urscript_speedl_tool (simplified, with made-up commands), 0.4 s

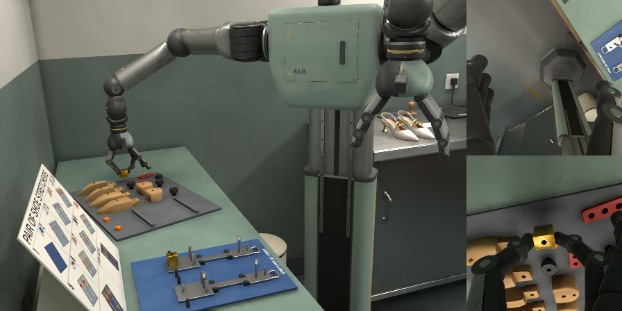R -431 519 1612, 0 100 0, 88 0 47, 19, tips 0 -20 144, 23 83 142, 0 17 146, -23 90 140. L 287 222 781, 0 100 0, -89 0 45, 126, tips 0 76 145, 23 -74 147, 0 -74 147, -23 -74 147. Base. Camera 1429, -1 29 96, 100 4 0

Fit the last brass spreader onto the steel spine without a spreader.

right: speedl(in_tool([-0.156, -0.016, -0.059, 0.00, 0.00, 0.04]), a=5)
right: rq_move(247)
right: set_thumb([0.000, 0.000, 0.000])
right: set_index([0.000, -0.009, 0.005])
right: set_middle([0.000, 0.000, 0.000])
right: set_ring([0.000, 0.000, 0.000])
left: speedl(in_tool([0.000, 0.000, 0.000, 0.00, 0.00, 0.00]), a=5)
left: rq_move(0)
left: set_thumb([0.000, 0.000, 0.000])
left: set_index([0.000, 0.000, 0.000])
left: set_middle([0.000, 0.000, 0.000])
left: set_ring([0.000, 0.000, 0.000])
set_base([0.000, 0.000, 0.000])
